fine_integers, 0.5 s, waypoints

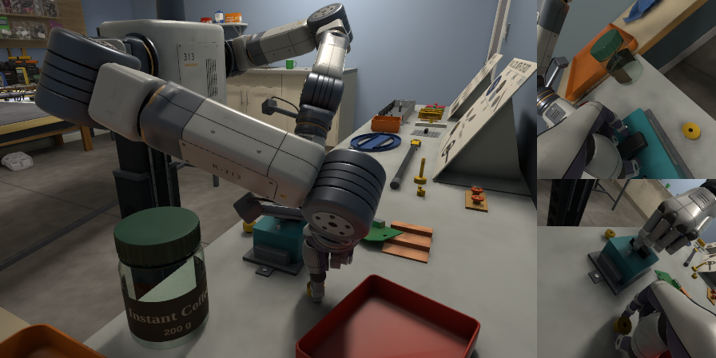R 568 -316 20, 0 0 -100, -40 92 0, 11, tips 15 28 124, 16 64 125, 7 45 62, -10 43 56, -22 42 50. L 470 -202 76, 0 0 -100, 0 100 0, 20, tips 15 -22 124, 15 -71 126, 6 -44 74, -10 -40 66, -22 -39 60. Camera 708 -724 354, -44 82 -35, 88 47 -1
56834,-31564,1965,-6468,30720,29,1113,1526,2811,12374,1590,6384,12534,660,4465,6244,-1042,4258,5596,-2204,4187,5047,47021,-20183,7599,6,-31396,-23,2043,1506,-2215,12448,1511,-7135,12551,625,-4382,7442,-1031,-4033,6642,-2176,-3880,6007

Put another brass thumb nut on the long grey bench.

56763,-31546,1867,-6522,30747,-1,0,1614,3044,12326,1643,6121,12483,656,4470,6240,-1062,4277,5585,-2163,4189,5033,47075,-20098,7567,4,-31409,-30,1267,1510,-2761,12448,1513,-6545,12553,620,-4399,7451,-1034,-4036,6654,-2074,-3875,5974
